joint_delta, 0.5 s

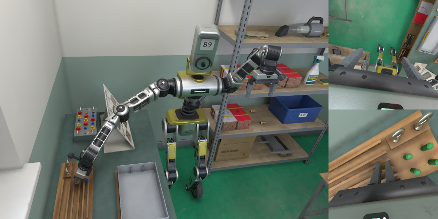R joints 62 62 -80 31 69 -66 82, 381 -733 43, -12 -42 -90, -96 27 0, 12. L joints 152 13 -134 56 -30 110 -152, 437 160 546, 0 0 -100, 0 -100 0, 110. Torso joints 434. Base. Camera 1326 -538 1109, -80 21 -56, 21 97 7

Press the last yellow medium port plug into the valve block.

R533653458728505414668488 B500500500
